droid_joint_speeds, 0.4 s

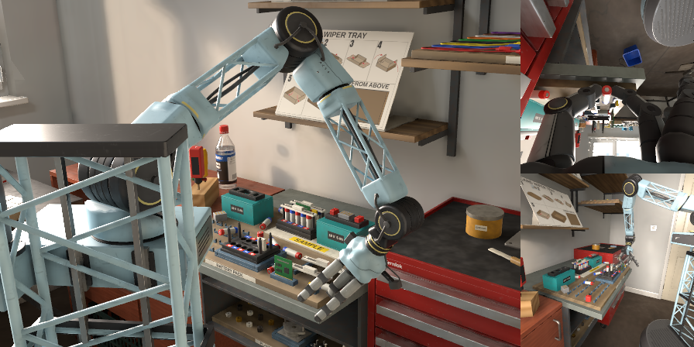R joints 30 64 -38 114 77 70 89, 411 -366 897, 31 48 -82, -83 55 0, 12, tips 0 -20 175, 30 120 161, 0 16 177, -30 119 162. Torso joints 667. Base. Camera -934 -416 1633, 94 16 -31, 16 -99 -4

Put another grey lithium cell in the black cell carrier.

[-0.09, -0.29, -0.08, 0.12, -0.16, 0.09, -0.29, 1.00, 0.000, 0.000, 0.000, 0.000, -0.025, 0.016, 0.000, 0.002, 0.003, 0.000, -0.025, 0.016, -0.001, 0.000, 0.000, 0.000]
